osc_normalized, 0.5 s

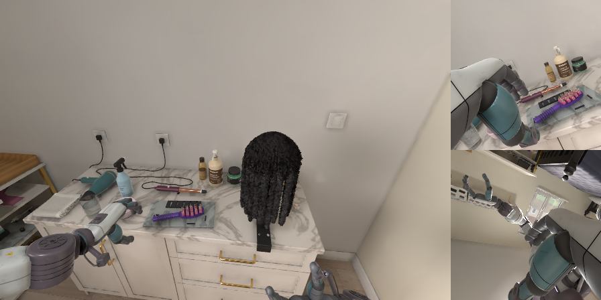R 417 -129 253, 3 44 90, -39 83 -39, 100, tips 21 -3 153, 30 118 155, 6 118 155. L 579 373 206, 50 -13 -86, -87 -8 -49, 70, tips 21 -13 153, 30 -103 154, 6 -103 154. Base. Head 6 29. Camera 152 9 749, 87 9 -48, 10 -100 0

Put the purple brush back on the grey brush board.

done
